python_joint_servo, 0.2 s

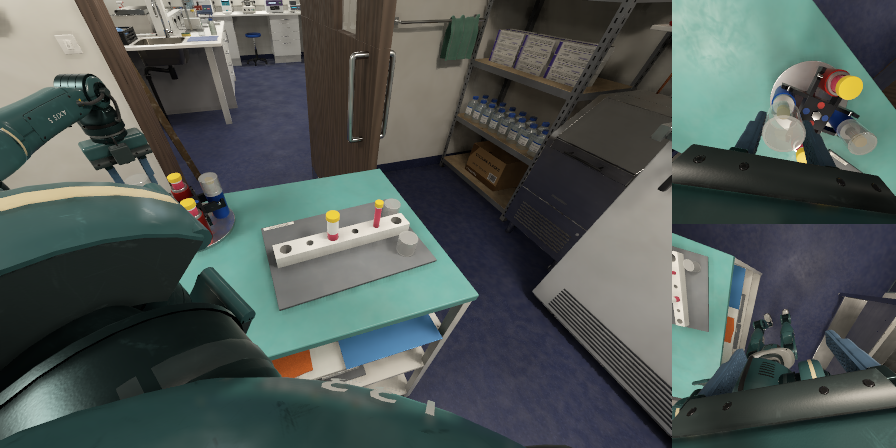R joints 162 34 -115 91 -32 110 -126, 310 -168 555, 0 0 -100, 0 -100 0, 110. L joints 93 108 -91 61 -92 91 -139, 166 764 185, 0 1 -100, 100 -4 0, 49. Torso joints 476. Base. Head 42 43. Camera 91 55 549, 54 49 -68, 67 -74 0
right.servo_j([2.832, 0.586, -2.004, 1.580, -0.557, 1.921, -2.197])
right.gripper.move(0.110)
left.servo_j([1.631, 1.880, -1.590, 1.065, -1.610, 1.591, -2.429])
left.gripper.move(0.049)
torso.move(0.476)
base.move(0.000, 0.000, 0.000)
head.move(0.734, 0.750)

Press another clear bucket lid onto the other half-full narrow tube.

right.servo_j([2.832, 0.590, -2.005, 1.589, -0.558, 1.915, -2.194])
left.servo_j([1.710, 1.881, -1.710, 1.055, -1.601, 1.540, -2.437])
left.gripper.move(0.038)
torso.move(0.478)
head.move(0.732, 0.750)
